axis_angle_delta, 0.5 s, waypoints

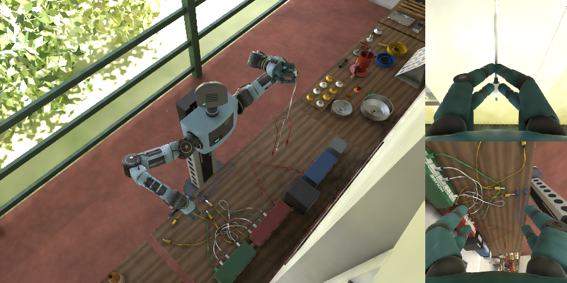R 298 -409 1137, 5 26 -96, -98 17 0, 88, tips 19 -52 131, 19 52 131, -19 52 131, -19 -52 131. L 332 253 1584, 99 0 15, 0 100 0, 0, tips 19 3 131, 19 -7 132, -19 -10 130, -19 11 130. Base. Camera 780 -662 2594, -40 35 -85, 71 70 -5

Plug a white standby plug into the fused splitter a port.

right position: 0.0 0.0 0.0; rotation: -0.22 0.29 -0.93 0.7; gripper: 8.8; thumb: 0.0 -0.1 -0.1; index: 0.0 0.0 0.0; middle: 0.0 0.0 0.0; ring: 0.0 0.0 0.0
left position: 0.1 0.0 0.0; rotation: -0.14 0.94 -0.32 0.4; thumb: 0.0 -2.0 -1.2; index: 0.0 3.0 -1.9; middle: 0.0 2.6 -1.5; ring: 0.0 -2.6 -1.5
base: 0.0 0.0 0.0
